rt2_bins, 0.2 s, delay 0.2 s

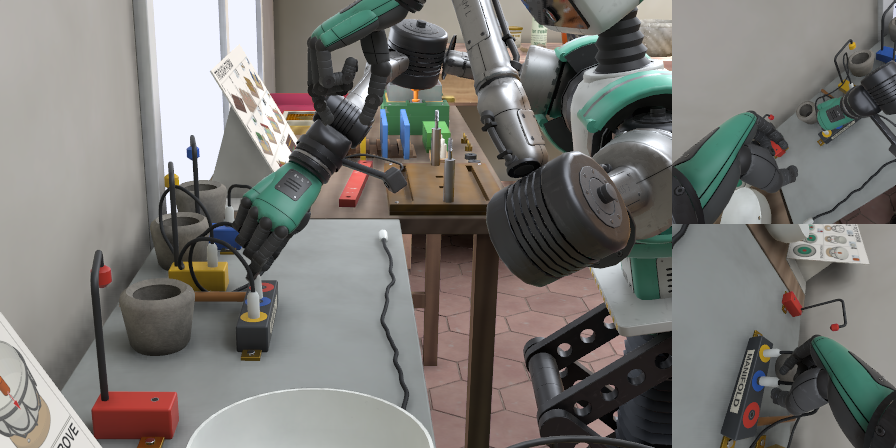R 539 161 935, 45 -12 -88, 25 97 -1, 11, tips 15 28 124, 15 66 125, 6 42 70, -10 40 63, -21 39 57. L 415 265 1158, 0 -1 -100, -100 1 0, 16, tips 15 -26 124, 15 -68 125, 6 -44 74, -9 -40 66, -21 -39 59. Base. Camera 321 1241 1343, 10 -95 -30, -99 -11 -1

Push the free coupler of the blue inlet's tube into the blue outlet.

0 129 128 128 128 128 128 237 128 131 128 128 126 128 128 128 130 128 128 128 128 128 128 128 128 128 128 128 128 214 128 128 128 128 128 128 128 128 128 128 128 128 128 128 128 128 128 128
